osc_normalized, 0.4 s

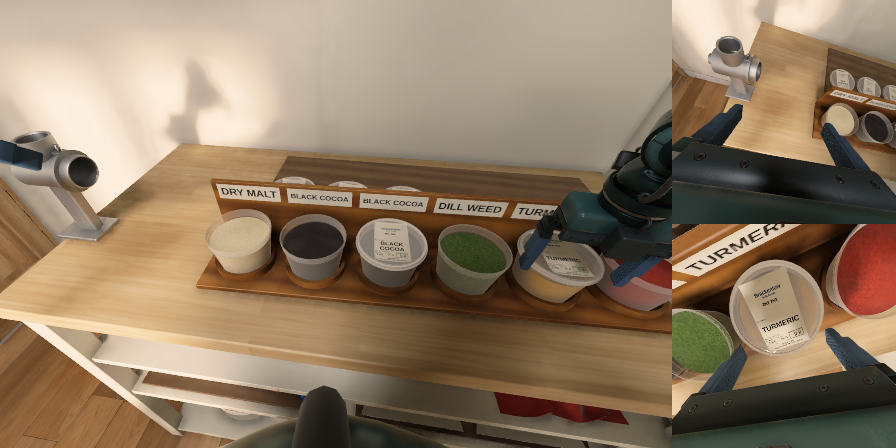R 377 -357 918, 9 -4 -100, -30 -95 1, 110. L 418 381 1091, 70 -10 -71, -14 -99 0, 110. Base. Head -2 41. Camera 113 -3 1246, 75 -3 -66, -4 -100 0

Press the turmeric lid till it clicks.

[0.099, -0.030, 0.110, -0.059, -0.191, 0.002, -0.01, 0.000, 0.000, 0.000, 0.000, 0.000, 0.000, -1.00, 0.000, 0.000, 0.000, 0.000, 0.000]
